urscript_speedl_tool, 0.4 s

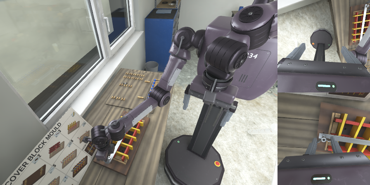R -199 750 344, 0 100 1, 13 -1 99, 41. L 191 374 306, 0 100 0, -80 0 60, 110. Base. Camera 854, -4 66 75, 100 5 0

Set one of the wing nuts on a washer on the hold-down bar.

speedl(in_tool([0.000, -0.001, 0.012, 0.00, 0.00, 0.00]), a=5) # right
rq_move(184) # right
speedl(in_tool([0.000, 0.000, 0.000, 0.00, 0.00, 0.00]), a=5) # left
rq_move(0) # left
set_base([0.000, 0.000, 0.000])
